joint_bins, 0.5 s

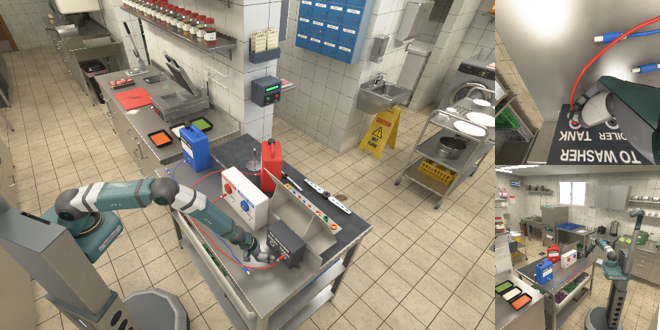R joints 69 73 70 -5 -164, 311 -712 61, 19 -96 -21, 15 24 -96, 0, tips 18 40 124, 18 56 125, 6 44 65. Torso joints 812. Base. Camera -337 -803 1138, 72 26 -64, 34 -94 1

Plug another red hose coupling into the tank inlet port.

128 129 127 129 128 0 128 128 128 128 128 128 128 129 128 128 128 128 128
